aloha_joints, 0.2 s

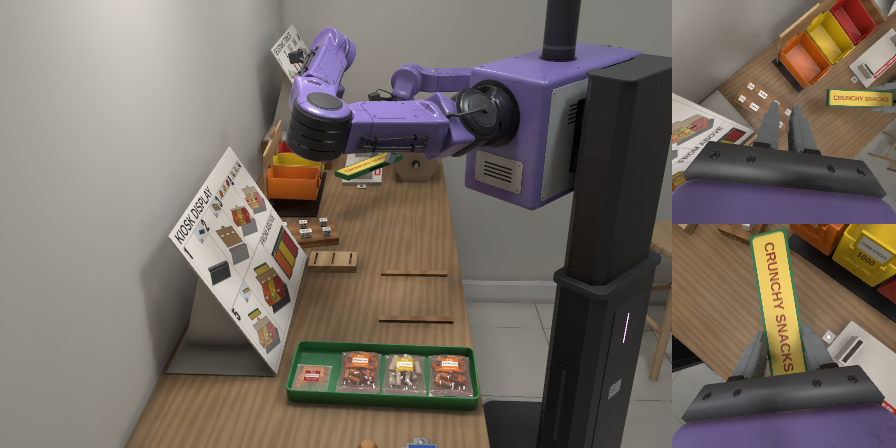R joints 73 29 102 87 70 82 -63, 534 5 116, -3 49 -87, 100 5 0, 49. L joints 143 81 53 131 59 90 19, 470 289 273, 50 -5 -87, -9 -100 0, 18. Torso joints 726. Base. Camera -677 1158 725, 70 -57 -43, -64 -76 -3
[2.492, 1.410, 0.933, 2.290, 1.027, 1.563, 0.328, 0.19, 1.280, 0.498, 1.776, 1.511, 1.222, 1.433, -1.105, 0.52, 0.726, 0.000, 0.000, 0.000]

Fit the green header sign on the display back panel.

[2.491, 1.368, 0.951, 2.250, 1.089, 1.535, 0.284, 0.34, 1.283, 0.509, 1.785, 1.537, 1.205, 1.402, -1.103, 0.41, 0.726, 0.000, 0.000, 0.000]
